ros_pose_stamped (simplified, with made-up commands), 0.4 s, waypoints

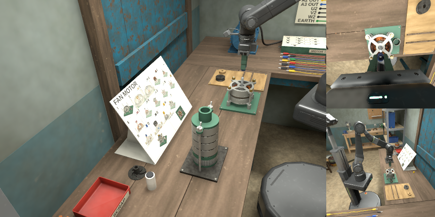R 406 177 207, 0 0 -100, 38 -93 0, 18. Base. Camera -145 1156 726, 63 -54 -56, -69 -72 -9
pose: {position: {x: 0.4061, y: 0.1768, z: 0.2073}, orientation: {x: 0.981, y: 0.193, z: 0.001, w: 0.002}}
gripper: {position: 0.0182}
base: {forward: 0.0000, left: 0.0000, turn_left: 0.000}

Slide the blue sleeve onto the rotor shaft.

pose: {position: {x: 0.4055, y: 0.1752, z: 0.1706}, orientation: {x: 0.981, y: 0.193, z: 0.001, w: 0.001}}
gripper: {position: 0.0002}
base: {forward: -0.0001, left: 0.0001, turn_left: 0.000}
